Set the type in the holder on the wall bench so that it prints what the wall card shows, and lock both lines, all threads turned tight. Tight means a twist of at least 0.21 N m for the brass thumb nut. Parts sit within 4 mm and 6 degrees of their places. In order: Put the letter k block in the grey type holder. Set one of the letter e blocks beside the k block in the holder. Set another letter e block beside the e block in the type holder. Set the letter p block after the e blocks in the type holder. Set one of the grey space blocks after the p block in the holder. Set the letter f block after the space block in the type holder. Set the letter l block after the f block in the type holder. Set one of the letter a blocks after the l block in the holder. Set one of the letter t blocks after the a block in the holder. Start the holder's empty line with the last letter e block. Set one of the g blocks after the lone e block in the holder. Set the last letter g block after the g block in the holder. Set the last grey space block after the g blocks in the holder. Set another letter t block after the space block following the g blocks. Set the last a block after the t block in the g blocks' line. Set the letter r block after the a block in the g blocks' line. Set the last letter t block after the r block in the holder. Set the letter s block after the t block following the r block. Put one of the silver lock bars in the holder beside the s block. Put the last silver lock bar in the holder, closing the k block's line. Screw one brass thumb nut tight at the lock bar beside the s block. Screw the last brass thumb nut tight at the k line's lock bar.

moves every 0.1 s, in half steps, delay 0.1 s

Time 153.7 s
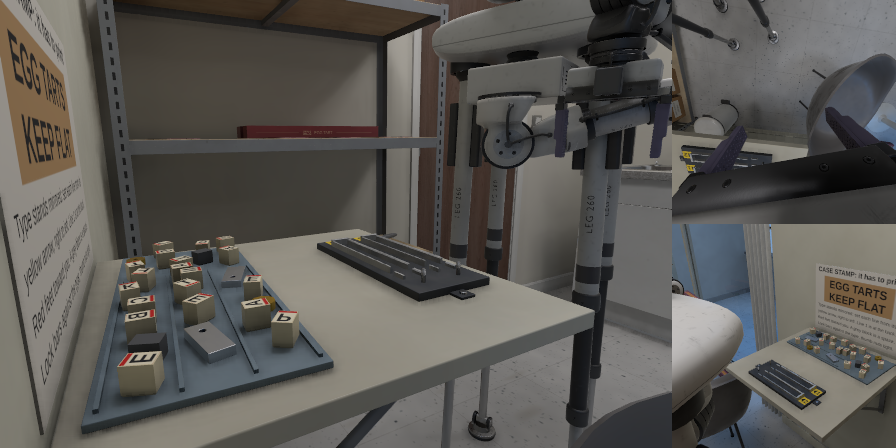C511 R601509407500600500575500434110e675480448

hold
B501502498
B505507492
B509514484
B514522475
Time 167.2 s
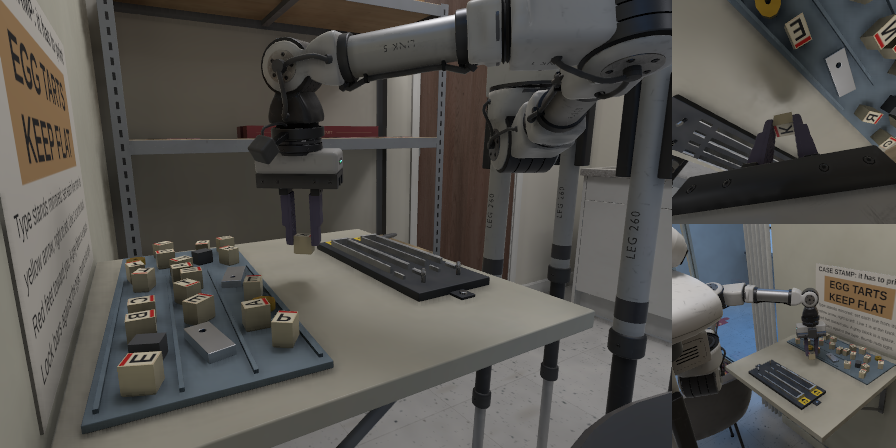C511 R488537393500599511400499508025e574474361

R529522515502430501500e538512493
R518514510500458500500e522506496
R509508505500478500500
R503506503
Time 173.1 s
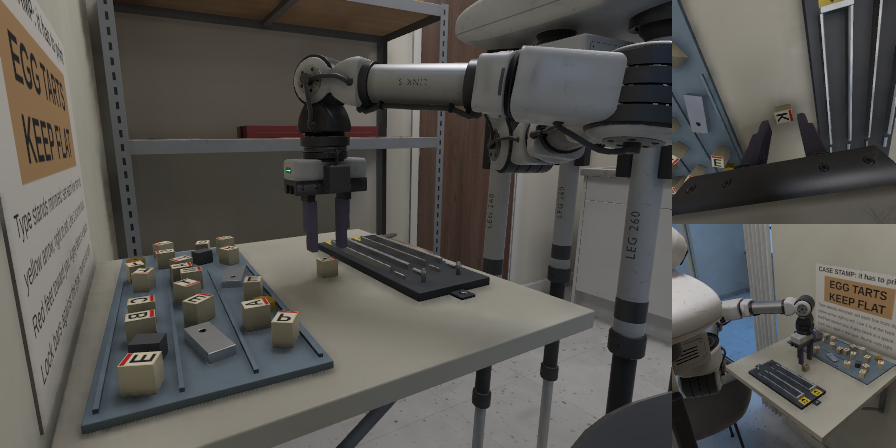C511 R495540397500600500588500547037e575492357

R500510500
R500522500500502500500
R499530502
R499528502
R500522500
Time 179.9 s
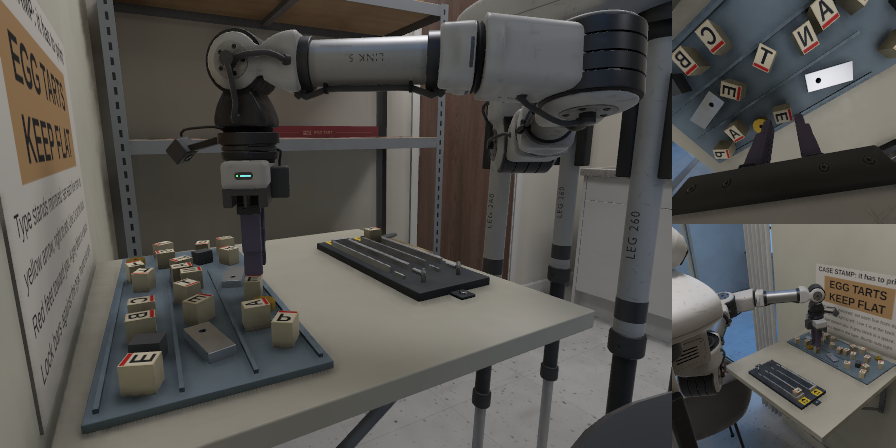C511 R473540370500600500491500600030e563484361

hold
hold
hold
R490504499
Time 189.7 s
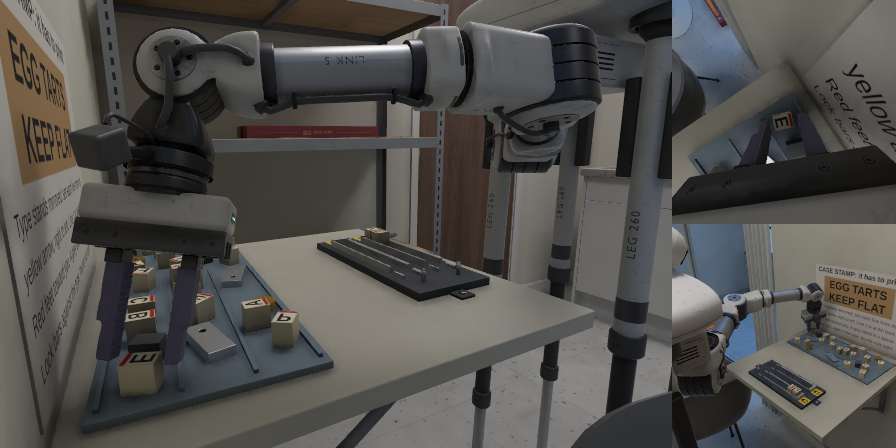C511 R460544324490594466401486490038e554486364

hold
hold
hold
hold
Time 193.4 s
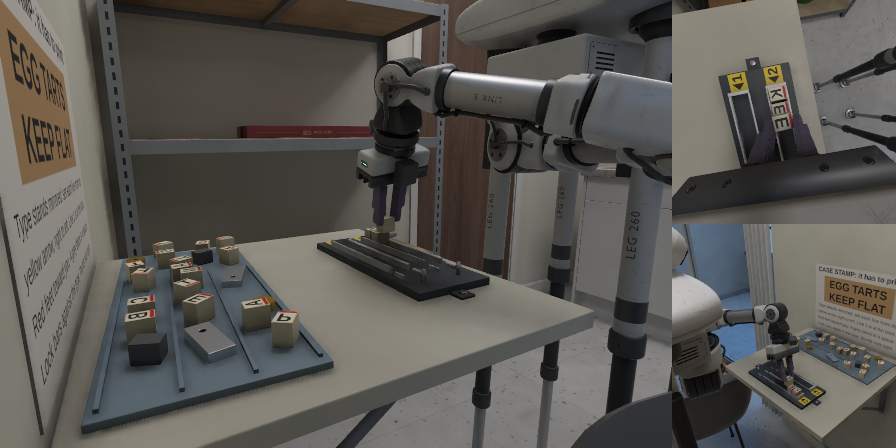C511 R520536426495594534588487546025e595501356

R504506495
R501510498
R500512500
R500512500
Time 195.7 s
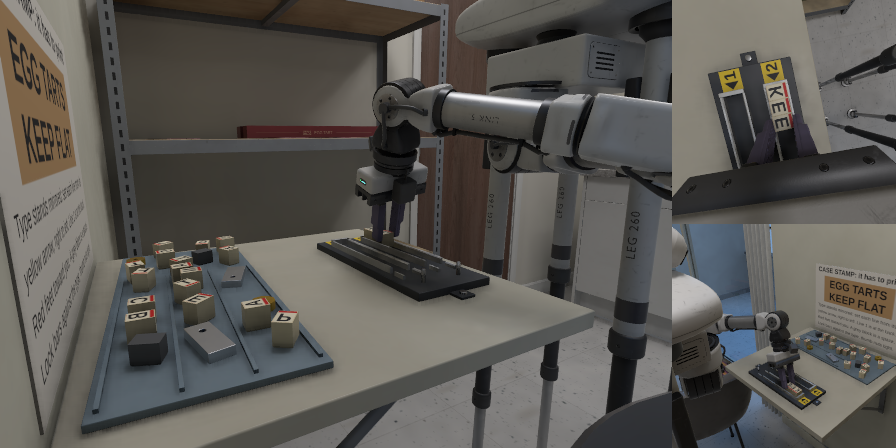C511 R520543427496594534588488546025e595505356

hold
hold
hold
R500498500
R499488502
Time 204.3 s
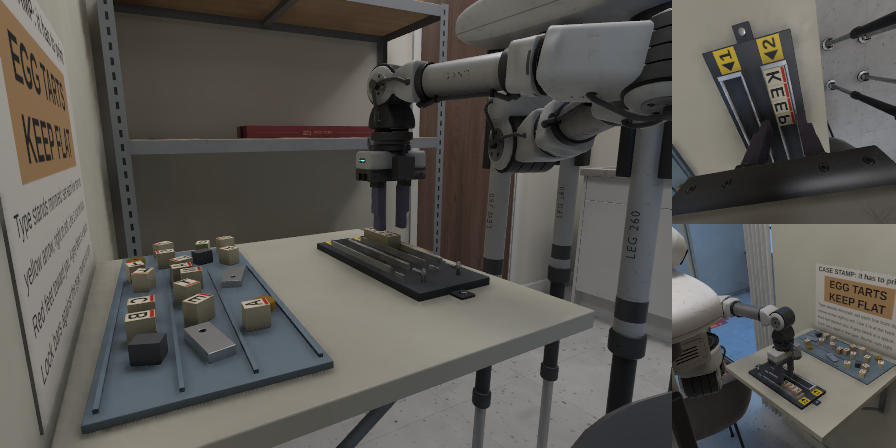C511 R521538422500600500589500546035e584483358

R408496486500486500500
R390498483500486500500
R381500480500484500500
R381500480500484500500
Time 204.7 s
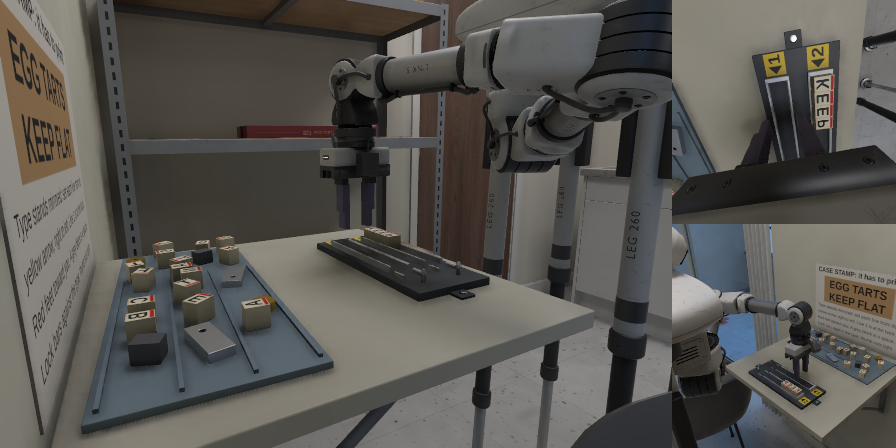C511 R503537419500600500584500554035e571481360

R381500480499484502500
R381500480499484502500
R381500480499484502500
R380500482499484502500
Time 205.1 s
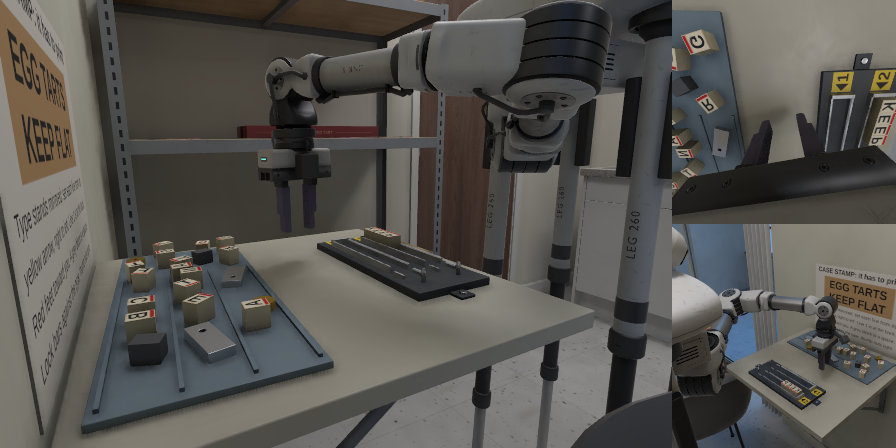C511 R479537415501600500578499563035e553481365

R380500482499484502500
R382502481499484502500
R403508483499486502500
R426514488499490502500
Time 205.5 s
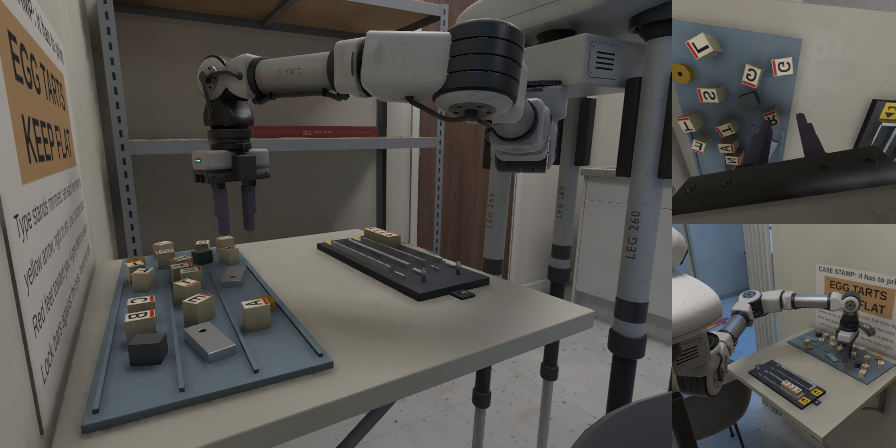C511 R455537411501600500570499572035e536482374

R456514493499494502500
R476510495
R492508498
R498508499
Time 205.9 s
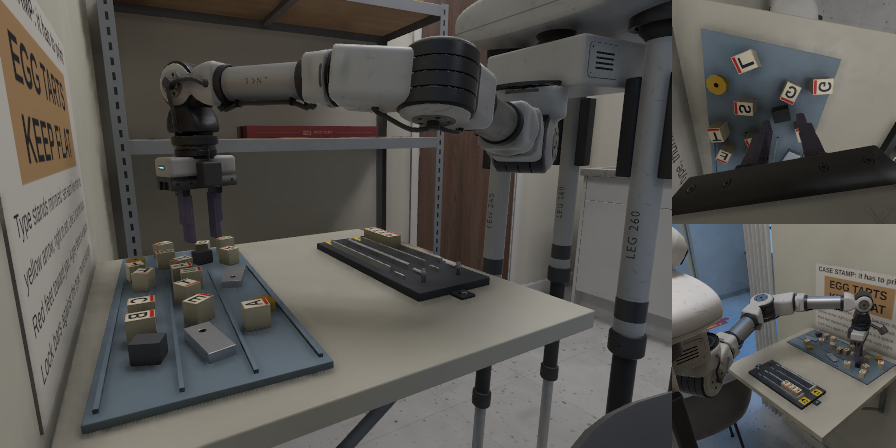C511 R444539410501600500566499575035e529485380

hold
hold
hold
R499514498500502500500
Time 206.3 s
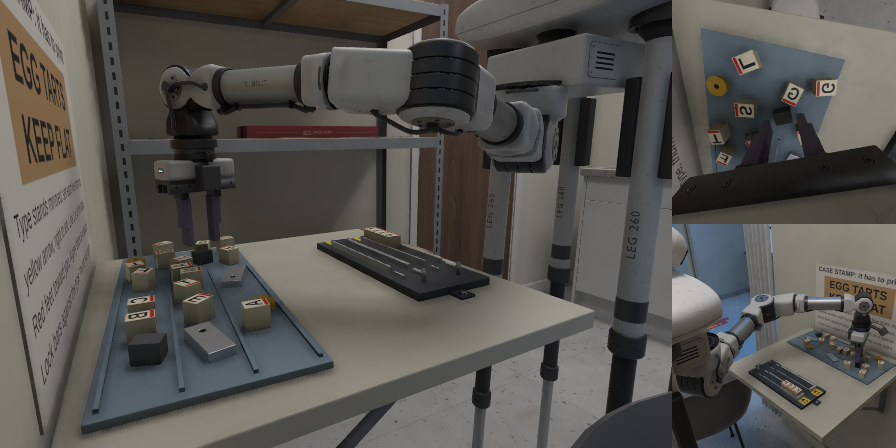C511 R444540410500600500566500575035e529485380

R499528498500504500500
R499530498
R500522500499502502482
hold
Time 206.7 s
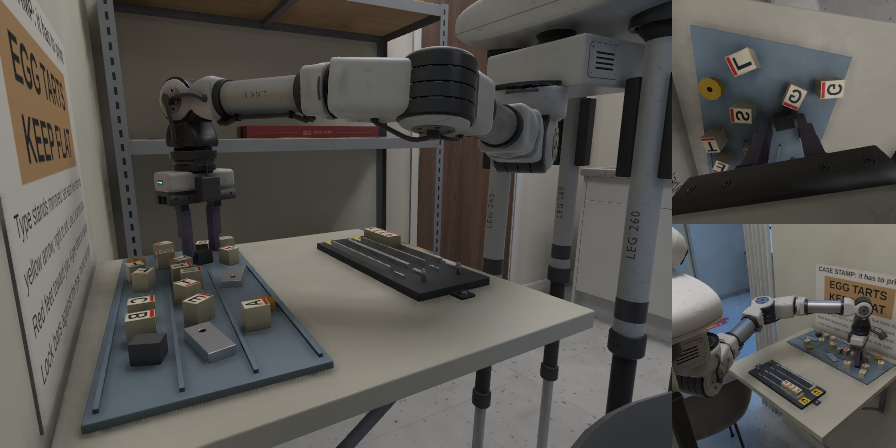C511 R444545409500600500567500574035e529487379

R500504500500500500500
hold
R500496500
R500472500
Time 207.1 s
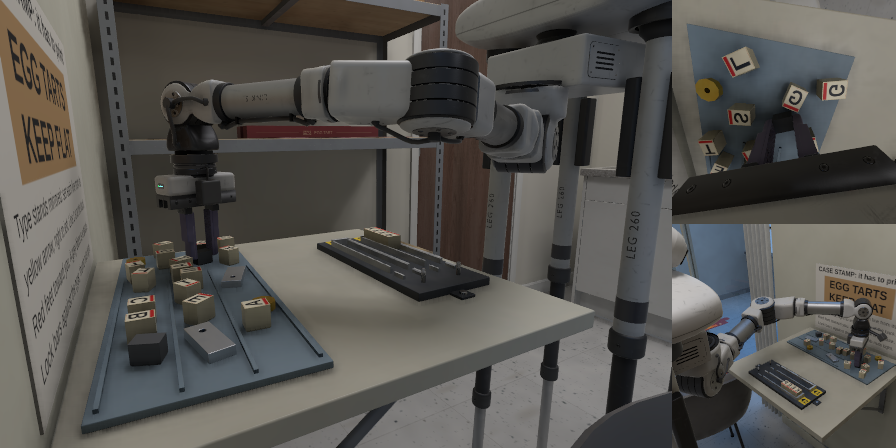C511 R444546409500600500568500574025e529488379

R502450501
R508448500
R518464501500502500500
R543478505500506500500
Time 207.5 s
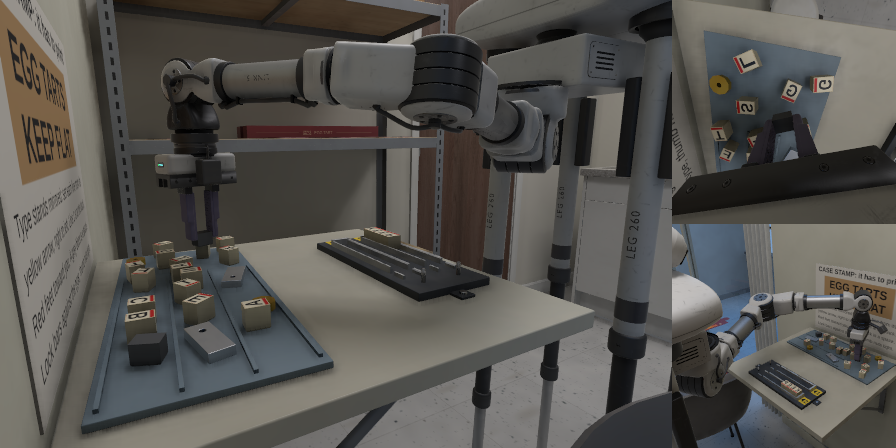C511 R445537409500600500568500574025e529484379

R567486508500508500500e548494465
R596492508500512500500
R614498510501514498500
R624502511501514498500
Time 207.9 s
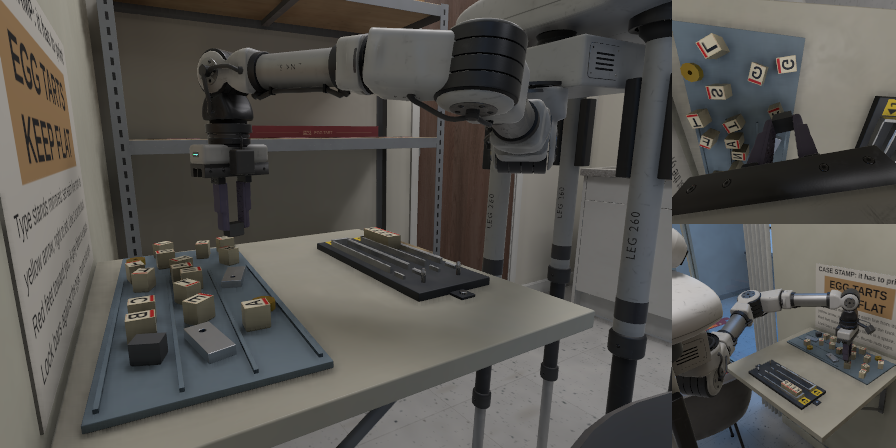C511 R460535411499600500573501569025e539482373

R626502513501514498500
R624500513501516498500
R624500511501516498500
R626500511501516498500
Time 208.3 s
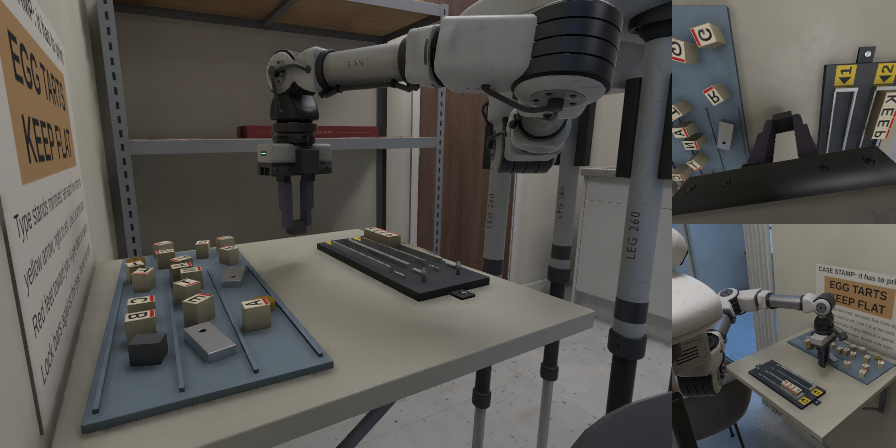C511 R485535413499600500580501561025e558481364

R626502513501514498500
R624502513501514498500
R620502512501514498500
R601502510501512498500
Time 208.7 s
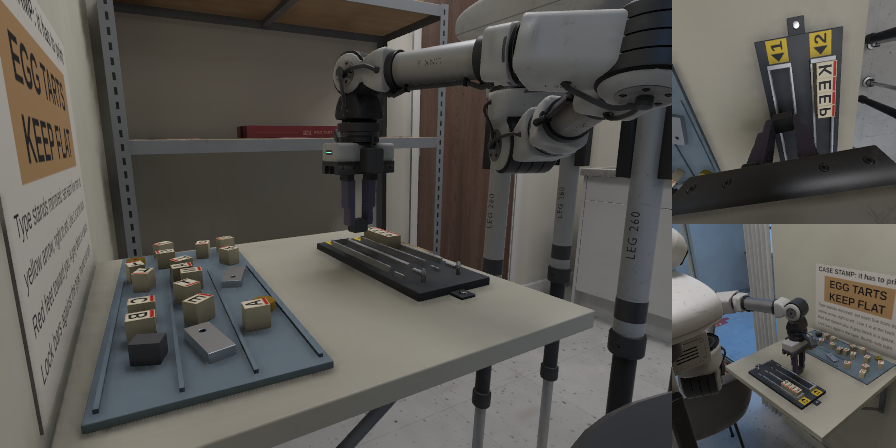C511 R510535416499600500585501552025e578481359

R577502509501510496500
R547506504
R525508501501504498500
R508508500
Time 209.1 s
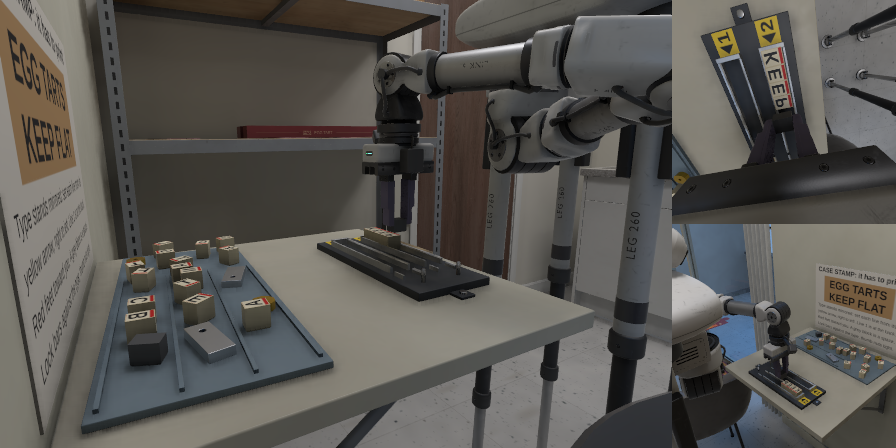C511 R524536417500600500588500547025e591483358

R502506501
hold
hold
hold
R500512500
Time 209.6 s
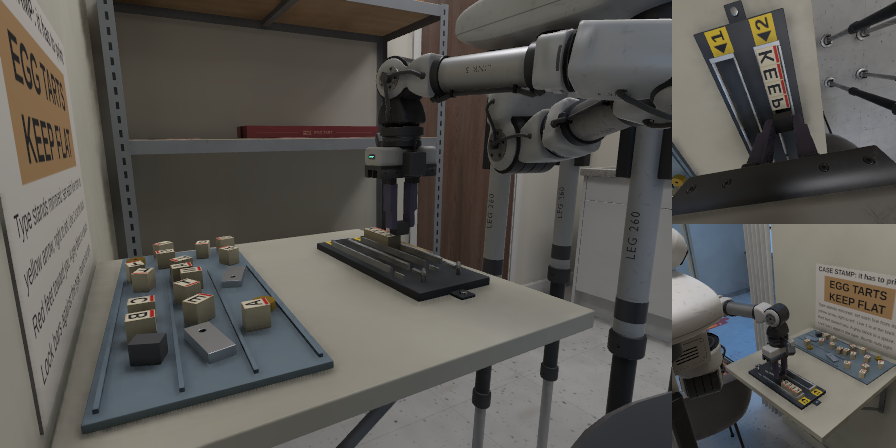C511 R525537417500600500589500546025e592484358

R500524500
R499528502
R498526501
R497522503
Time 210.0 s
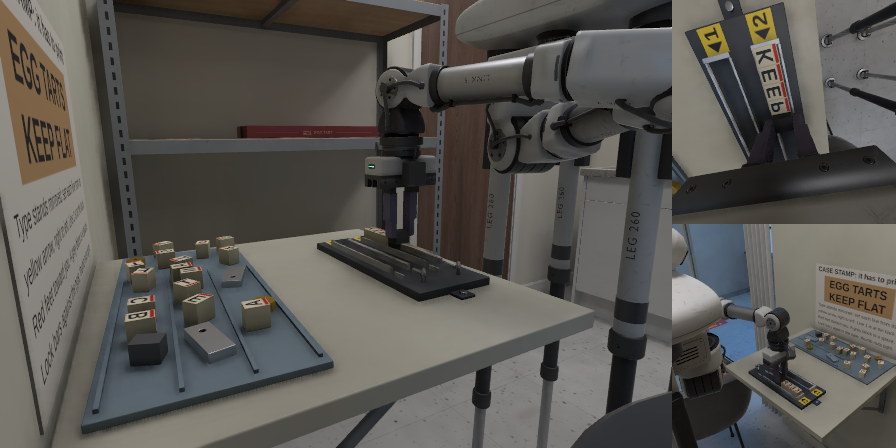C511 R525541418500600500589500546025e592486358

R497516503
R499510502
R500508500
hold
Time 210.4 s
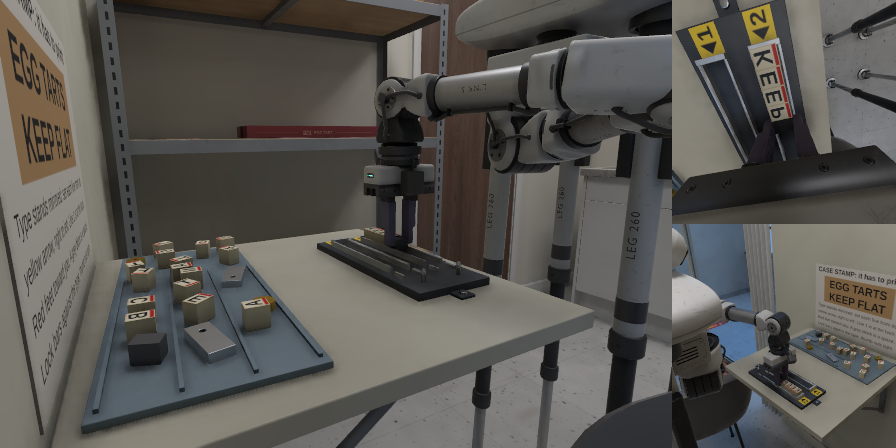C511 R524544418500600500589500546025e591487357

hold
hold
R500500500500500500510
hold
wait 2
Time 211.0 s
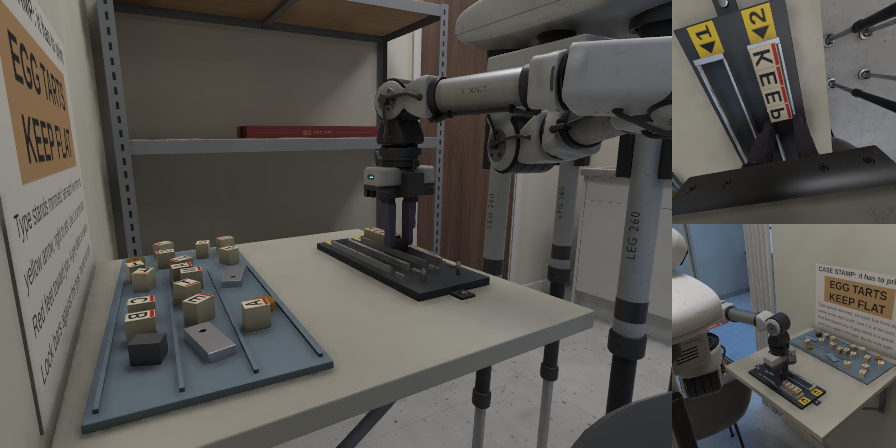C511 R524545418500600500589500546028e591487357

hold
hold
R500488500
R499470502
R496462499500502500500
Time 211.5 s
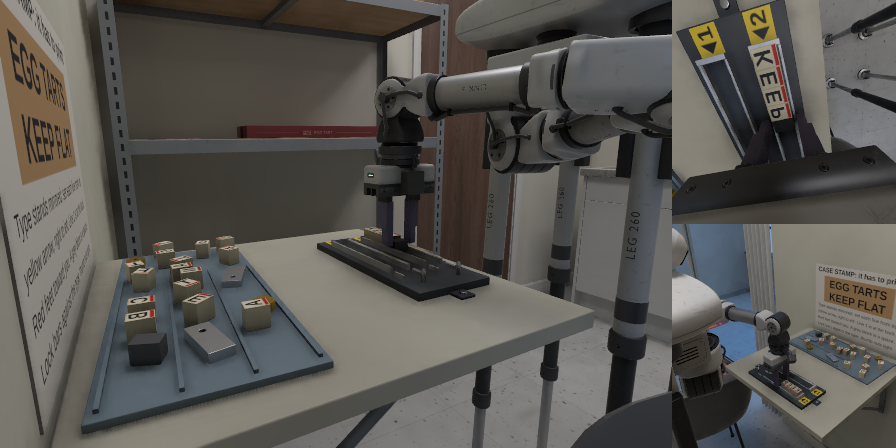C511 R524543418500600500589500546035e591487357

R490470497500506500500
R471482487500518500500
R446490477500532500500
R418494467500546500500
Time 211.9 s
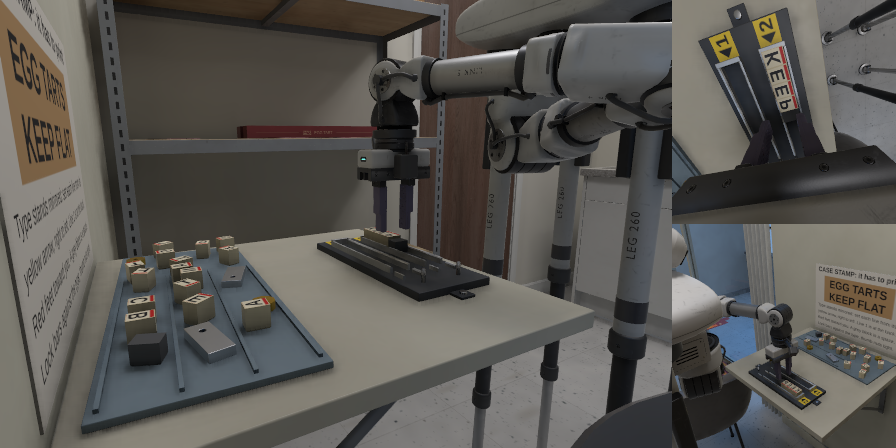C511 R520537416500600500592500539035e590485358

R396496458500558500500
R385498452498566501500
R379500451498570501500
R379500451498570501500
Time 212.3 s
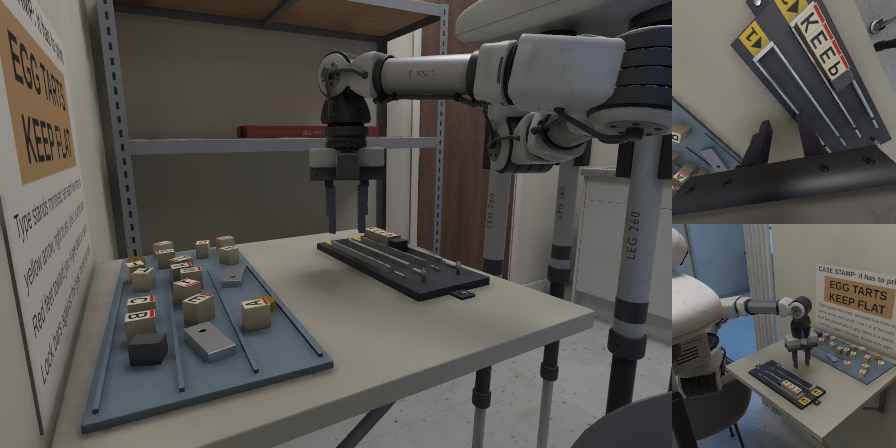C511 R499537408500600500600500498035e576488358

R379500451500570500500
R379500451499570502500
R379500451499570502500
R379500451498570501500
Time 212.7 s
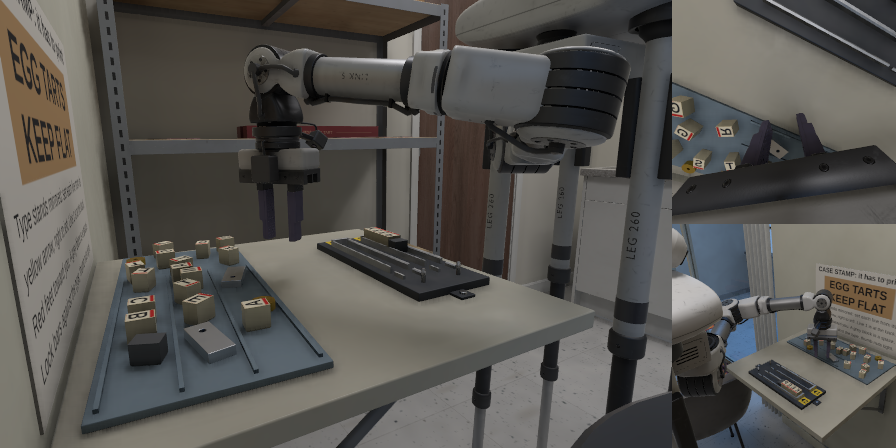C511 R475537397500600501587500450035e559491361

R377500450498570501500
R377500450499570502500
R380500449499570502500
R391504454499562504500
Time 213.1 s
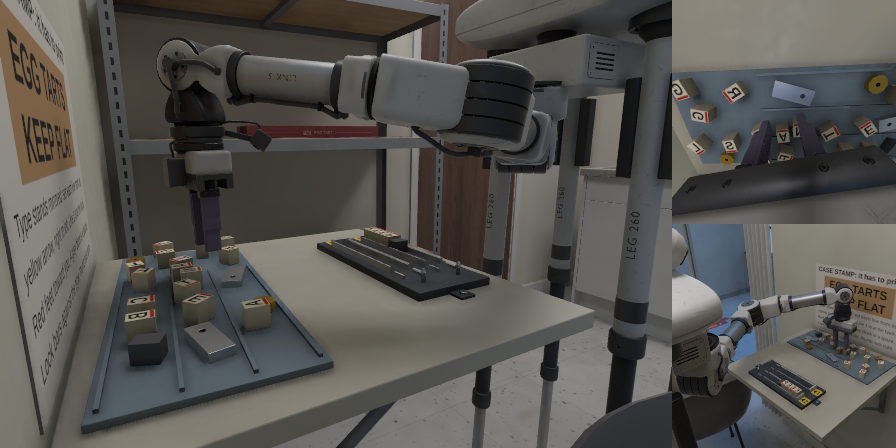C511 R450537387501600501553500415035e540492370

R412508465497550503500
R441512476497534503500
R467510486498520501500
R484508491499510502500
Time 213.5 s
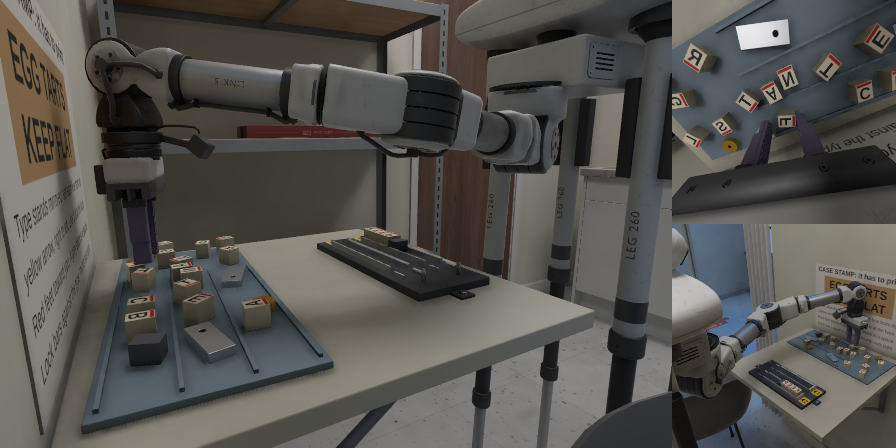C511 R435539381501600500523500403035e524492382

R493506496
R498506499
hold
hold
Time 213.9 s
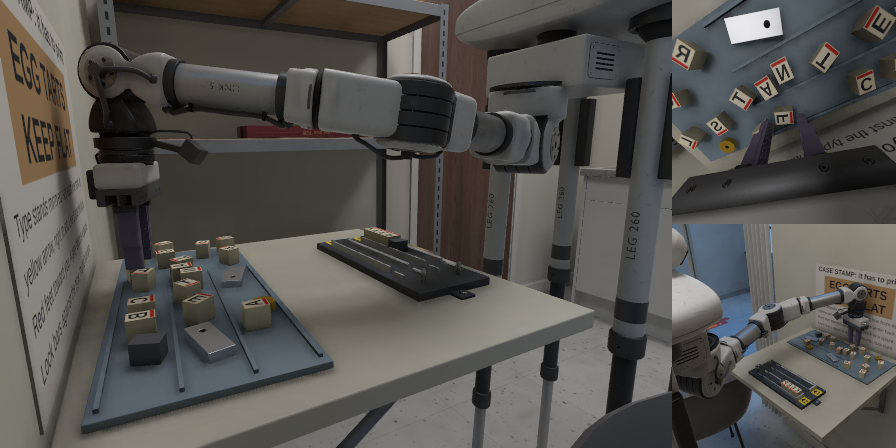C511 R433540380500600500521500402035e523493384

hold
R500514500
R500526500500498500500
R501530498
R500522500500498500482
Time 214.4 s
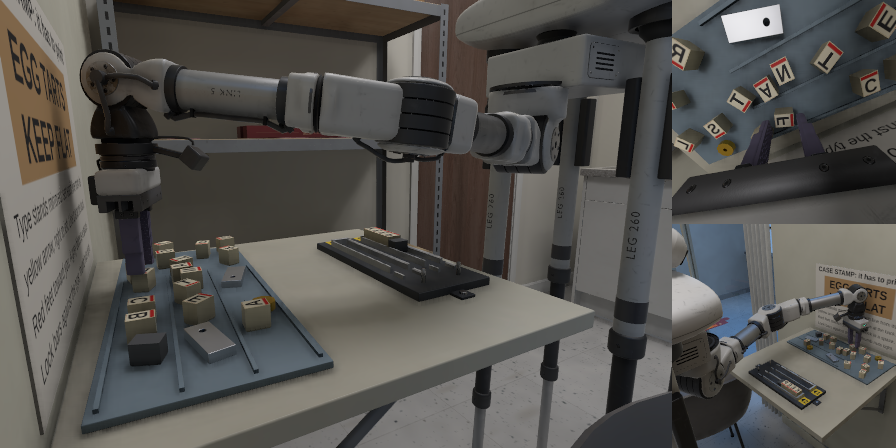C511 R433543380500600500521500402035e523494383

hold
hold
hold
R500500500
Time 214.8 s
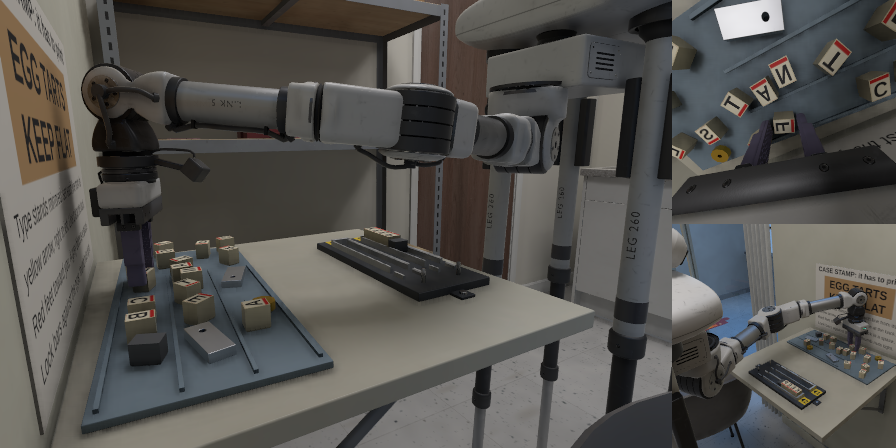C511 R433545380500600500522500402035e523496383

hold
R500496500
R500472500
R502450501500500500490
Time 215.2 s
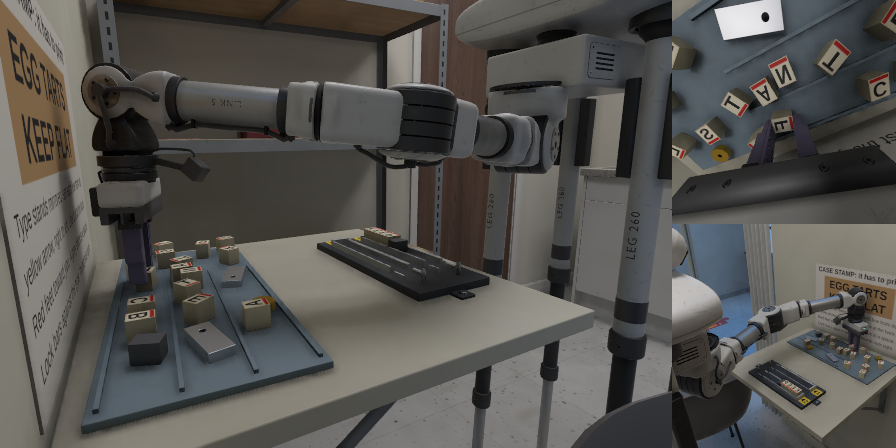C511 R433545380500600500522500402025e523496383

R510448503500496500500
R519464506498490499500
R542478513500476500500
R568488523500462500500
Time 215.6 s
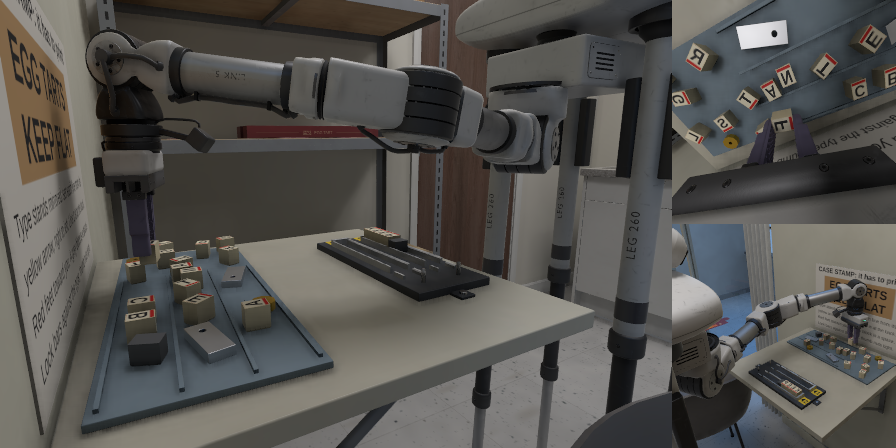C511 R436536381500600499527499404025e525491382

R597494532502446501500e581504433
R615498540502436499500e591512434
R625500542502432499500e598506440
R626502545502430499500e597500450
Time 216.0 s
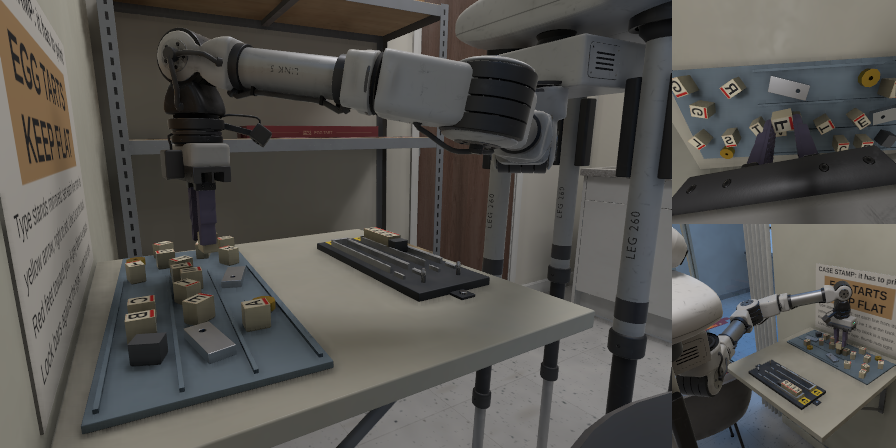C511 R456535388499600499561500421025e540491370

R624500544502430499500e592500459
R624502544503430497500e590498467
R625502542502430499500e590496473
R625502542501428498500e592490478
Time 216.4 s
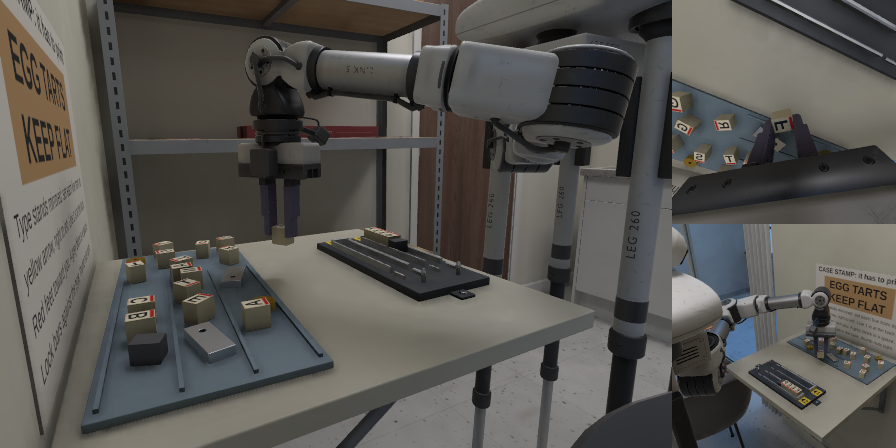C511 R481535397499600499591500459025e560491361

R625500542502428499500
R624500544502430499500
R624500544502430499500
R621502543501432498500
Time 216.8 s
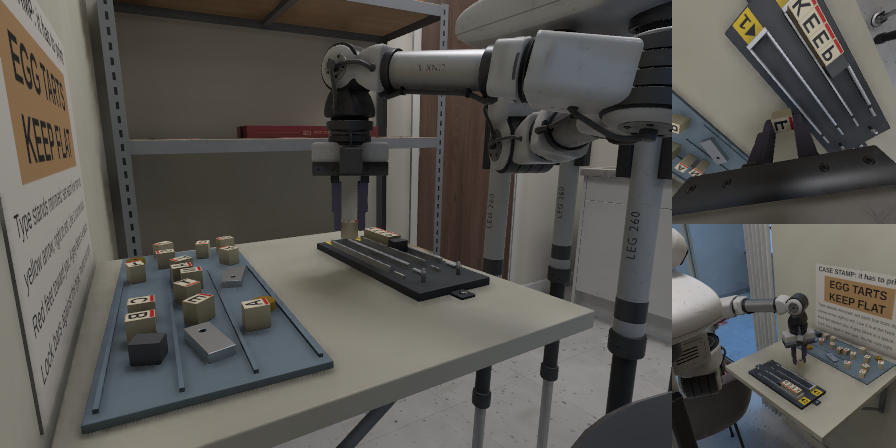C511 R506535406499600499600501508025e579489357

R602502535502442499500
R577504528502456499500
R545506516502474499500
R522508509501486498500
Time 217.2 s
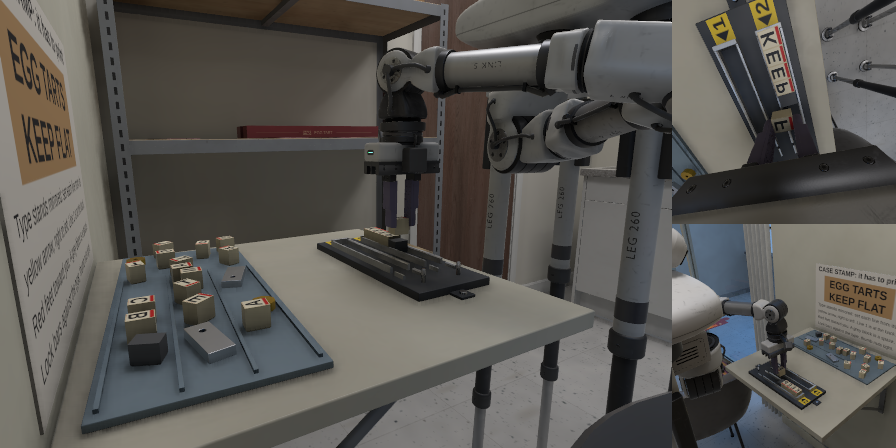C511 R525535413499600499590501543025e596485358

R510508503
R504506501
hold
hold
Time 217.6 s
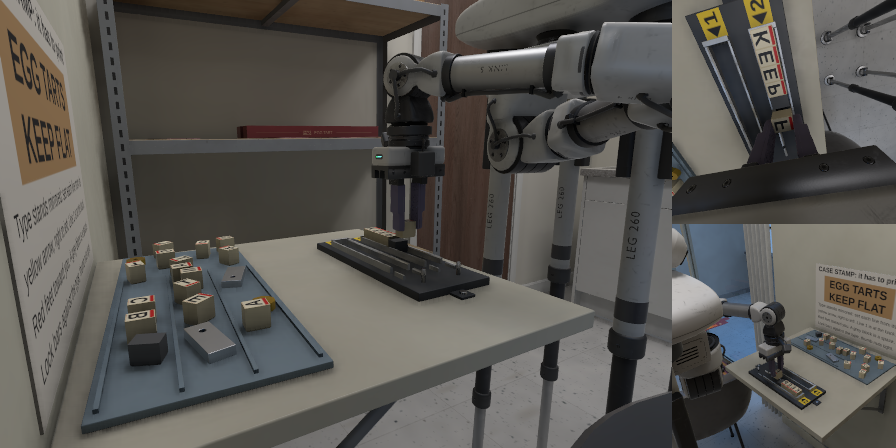C511 R527537413500600500588500547025e598485358

R498500499
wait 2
R501500498
R502500494
R502504494
R501508498
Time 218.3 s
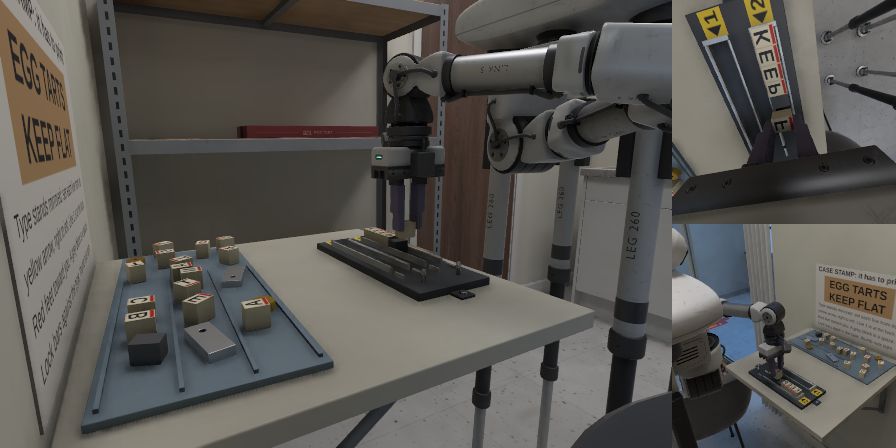C511 R527537413500600500588500547025e598486358

R500512500
R500512500
R500512500
R499512502
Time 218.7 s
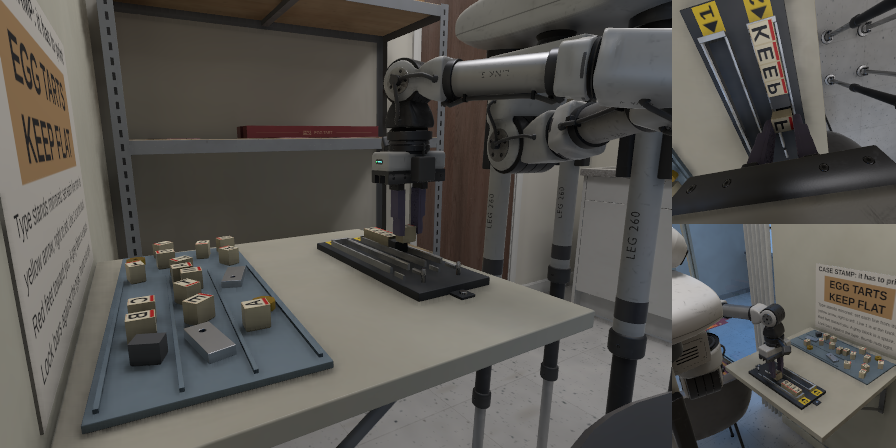C511 R527539412500600500588500547025e599487358

R499512502
R499512502
R499512502
R499512504500502500500
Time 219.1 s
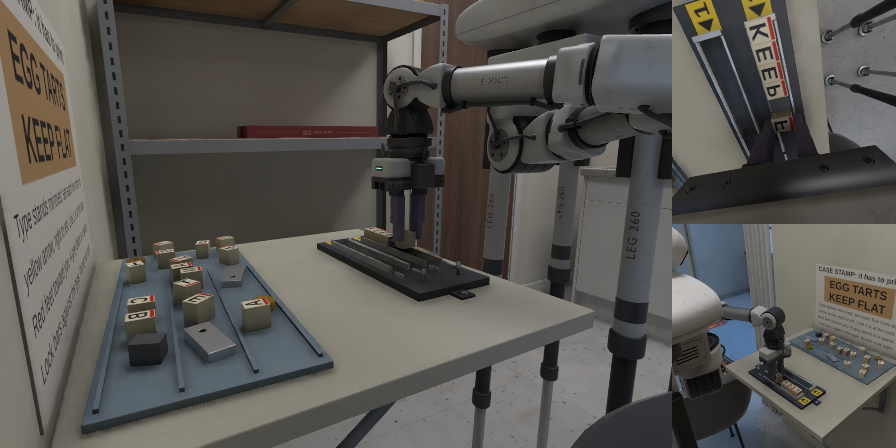C511 R527541413500600500588500547025e598488358

R497512503
R498510501
R498506501
hold
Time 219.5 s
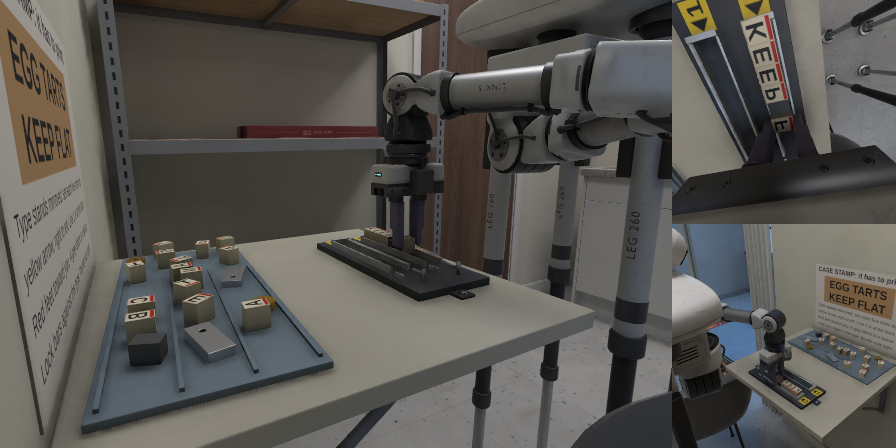C511 R527543413500600499589500546025e597488357

R498502501
hold
hold
R500500500500500500500
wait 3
R499500502500500500510
hold
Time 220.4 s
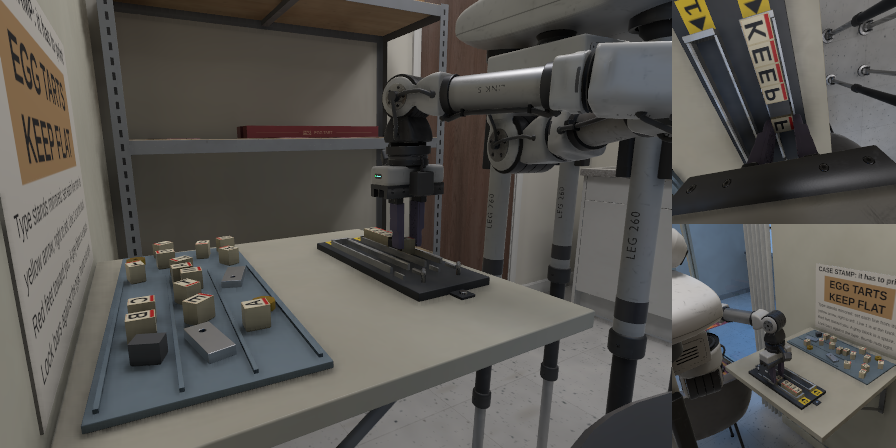C511 R527544413501600499589500546025e597489357

hold
R500500500
hold
R498486499
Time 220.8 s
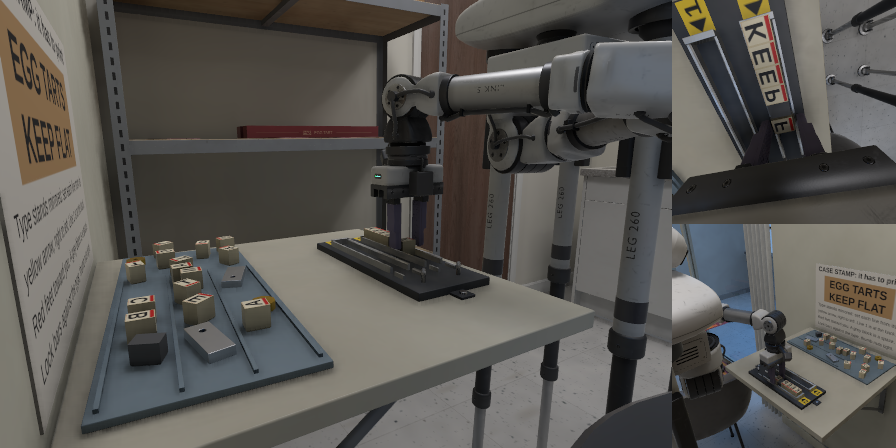C511 R527544413501600499589500546035e597488357

R498470501501500502500
R493466502
R485474502500498500500
R458484502500494500500
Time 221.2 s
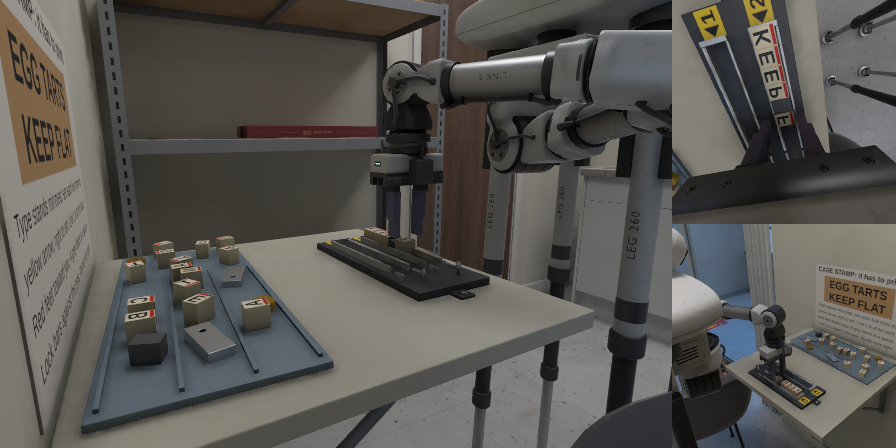C511 R526539413499600500589501546035e598487358

R430492504500490500500
R400496507500486500500
R378498509500484500500
R366498507500482500500
